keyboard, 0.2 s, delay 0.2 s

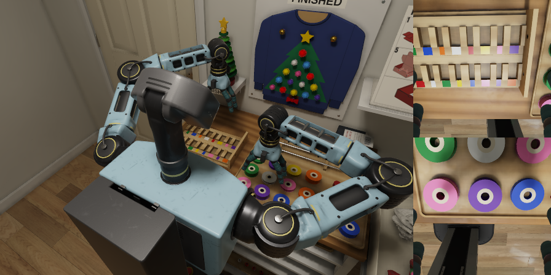R 173 659 563, 0 100 0, 88 0 -48, 112, tips 19 -66 131, 19 66 131, -19 66 131, -19 -66 131. L 27 566 847, 0 100 0, 86 0 -51, 112, tips 19 66 131, 19 -66 131, -19 -66 131, -19 66 131. Base. Camera 802, -3 66 75, 100 4 0

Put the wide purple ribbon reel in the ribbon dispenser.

R> f21 x14 thumb 0 12 0 index 0 -12 0 middle 0 -12 0 ring 0 12 0 L> d2 f2 s3 k1 q3 x14 thumb 0 -12 0 index 0 12 0 middle 0 12 0 ring 0 -12 0
